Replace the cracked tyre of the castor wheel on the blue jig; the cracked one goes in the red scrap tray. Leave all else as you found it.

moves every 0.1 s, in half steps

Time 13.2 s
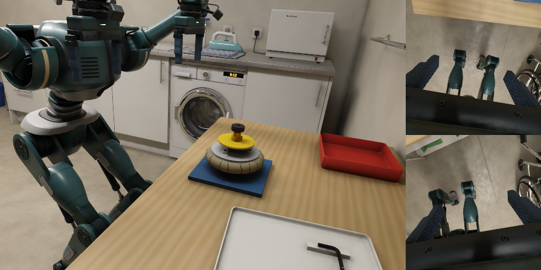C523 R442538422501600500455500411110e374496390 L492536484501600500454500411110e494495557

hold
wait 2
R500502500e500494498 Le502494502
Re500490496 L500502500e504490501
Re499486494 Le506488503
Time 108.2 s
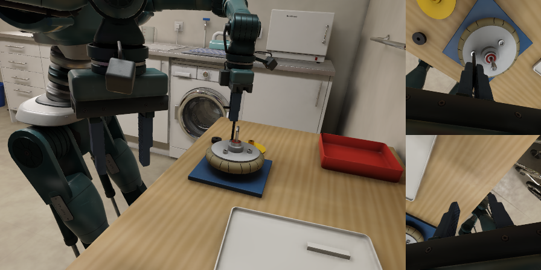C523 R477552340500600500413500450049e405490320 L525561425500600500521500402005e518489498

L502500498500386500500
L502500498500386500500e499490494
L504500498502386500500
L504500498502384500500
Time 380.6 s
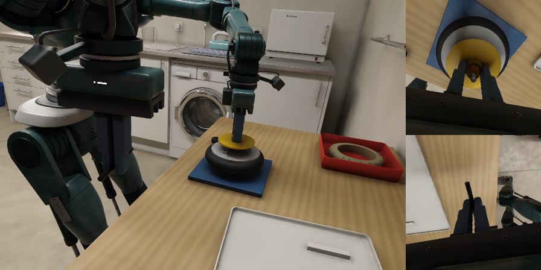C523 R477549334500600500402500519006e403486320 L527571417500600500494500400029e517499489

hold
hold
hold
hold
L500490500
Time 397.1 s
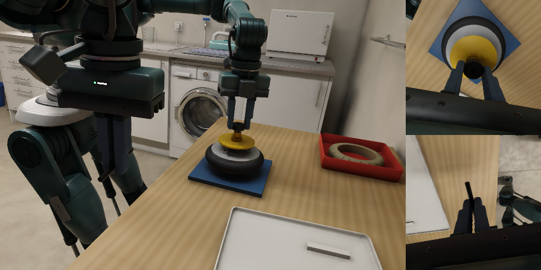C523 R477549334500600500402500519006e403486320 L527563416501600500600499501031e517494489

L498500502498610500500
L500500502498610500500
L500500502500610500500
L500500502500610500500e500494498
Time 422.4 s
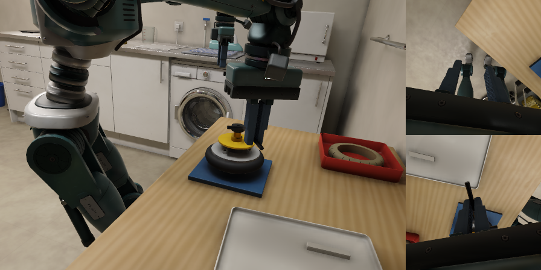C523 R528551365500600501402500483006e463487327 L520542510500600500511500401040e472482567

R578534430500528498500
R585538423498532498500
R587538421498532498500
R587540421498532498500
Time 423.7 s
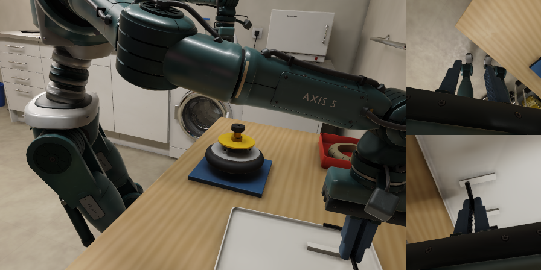C523 R562581335500600500403500525006e488511340 L520542510500600500511500401040e472482567

hold
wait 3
R502518500
R502538500
R502546500
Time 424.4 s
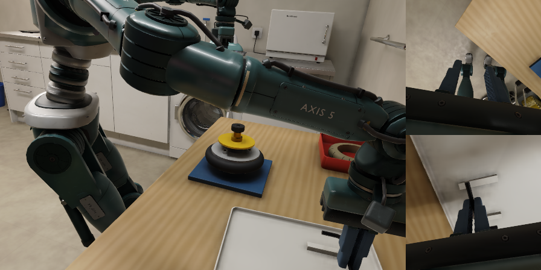C523 R562585335500600500403500525006e489513342 L520542510500600500511500401040e472482567

R502540500
R500530500
R500520500
R500508500
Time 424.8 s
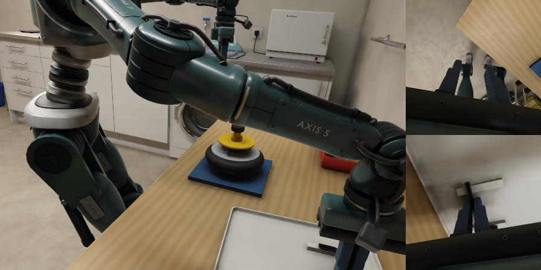C523 R562592335500600500403500525006e490516344 L520542510500600500511500401040e472482567

hold
R500500500
R500500500
R500500500500502500516
hold
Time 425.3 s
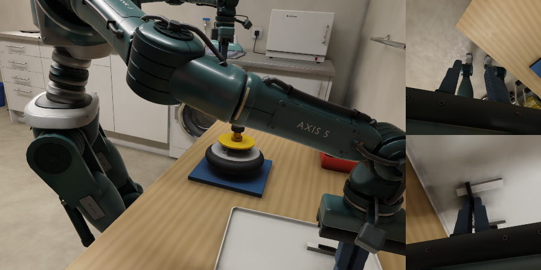C523 R562592335500600500403500525006e490516344 L520542510500600500511500401040e472482567

hold
hold
R500496500
R500476500e497482490
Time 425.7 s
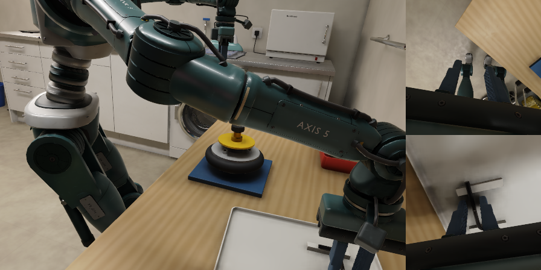C523 R562592335500600500403500526022e490516344 L520542510500600500511500401040e472482567

R500452502
R495422505
R487402512502500502500
R469402526
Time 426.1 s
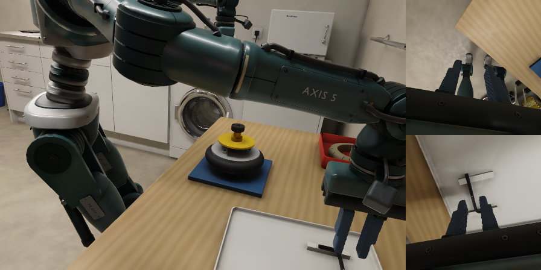C523 R561576336500600500403500526022e486509339 L520542510500600500511500401040e472482567

R451412544
R438424554
R434436557
R444450549
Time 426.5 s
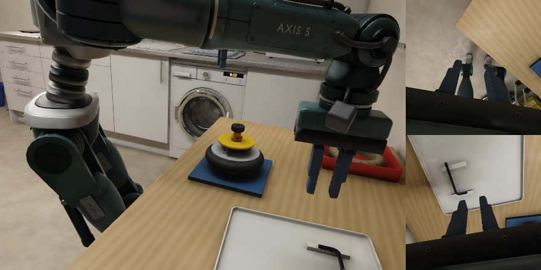C523 R550560345500600500403500526022e475498331 L520542510500600500511500401040e472482567

R460466535
R480484519
hold
hold
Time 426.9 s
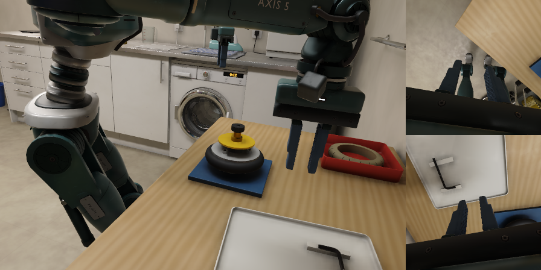C523 R543554351500600500403500526022e471495329 L520542510500600500511500401040e472482567

hold
R500500500
hold
hold
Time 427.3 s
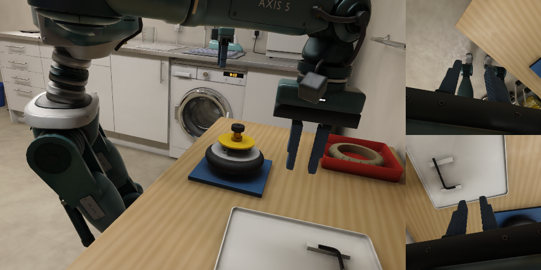C523 R543554351500600501403500526022e471495329 L520542510500600500511500401040e472482567

hold
hold
hold
hold
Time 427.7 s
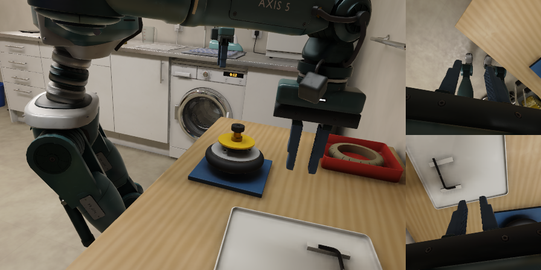C523 R543554351500600501403500526022e471495329 L520542510500600500511500401040e472482567

done
